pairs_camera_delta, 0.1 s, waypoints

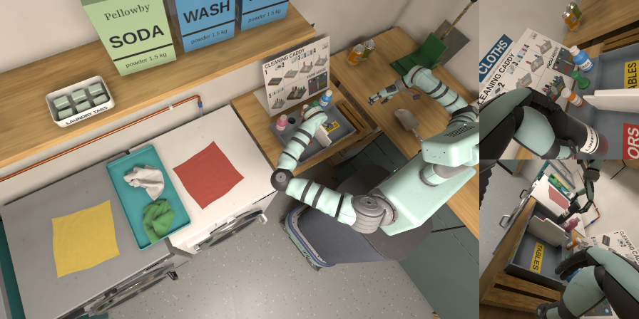R 684 -282 1283, -5 39 92, -99 7 -8, 48, tips 12 9 104, 17 69 105, 4 70 106. L 319 -186 1230, -4 40 92, -11 91 -40, 34, tips 12 -14 104, 18 -60 105, 3 -60 105. Base. Camera 1234, 4 -39 -92

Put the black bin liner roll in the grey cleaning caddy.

R: position x=+0 y=+1 z=-1 rotation rx=+0.0 ry=+0.0 rz=-0.5 grip=+1 thumb thumb_x=+0 thumb_y=-1 thumb_z=+1 index index_x=+0 index_y=+0 index_z=+0 middle middle_x=+0 middle_y=+0 middle_z=+0 | L: position x=-18 y=-63 z=+37 rotation rx=+0.6 ry=-1.7 rz=-3.0 grip=-15 thumb thumb_x=+1 thumb_y=-14 thumb_z=-3 index index_x=-1 index_y=+9 index_z=-2 middle middle_x=+0 middle_y=+5 middle_z=-1 | base forward=+0 left=+0 turn_left=+0.0
